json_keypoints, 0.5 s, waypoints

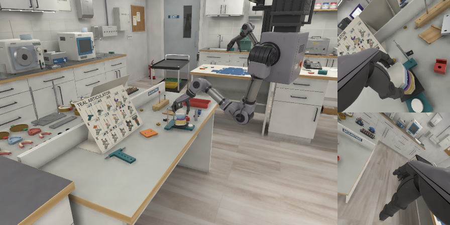R 535 -572 419, 0 0 -100, 100 0 0, 96, tips 15 -12 123, 26 105 124, 5 106 125, -16 106 122, -40 102 103. L 473 290 111, 0 2 -100, -94 -33 -1, 61, tips 15 -9 124, 24 -85 125, 5 -85 125, -12 -42 56, -28 -39 51. Base. Camera -325 1397 650, 59 -72 -37, -77 -63 0
{"right": {"points": [534.9, -571.7, 538.8, 476.9, -571.7, 418.8, 592.9, -571.7, 418.8], "thumb": [15.0, -12.1, 123.1], "index": [25.9, 105.4, 124.4], "middle": [5.0, 106.3, 125.3], "ring": [-16.1, 106.2, 121.7], "little": [-39.7, 102.0, 103.2]}, "left": {"points": [473.5, 287.8, 231.0, 435.3, 276.3, 110.8, 511.6, 303.3, 111.2], "thumb": [15.1, -8.8, 124.4], "index": [23.9, -84.5, 125.2], "middle": [5.0, -85.0, 125.2], "ring": [-11.7, -42.3, 55.9], "little": [-27.6, -39.5, 51.2]}, "base": [0.0, 0.0, 0.000]}

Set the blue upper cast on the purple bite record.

{"right": {"points": [534.9, -571.8, 539.0, 476.9, -571.8, 419.0, 592.9, -571.8, 419.0]}, "left": {"points": [473.4, 288.0, 227.9, 441.6, 279.0, 107.7, 505.4, 300.9, 108.1], "thumb": [14.8, -8.7, 124.4], "index": [23.9, -84.6, 124.2], "middle": [5.0, -84.8, 126.1], "ring": [-11.7, -43.3, 55.9], "little": [-27.5, -40.0, 50.7]}, "base": [0.0, -0.2, 0.000]}
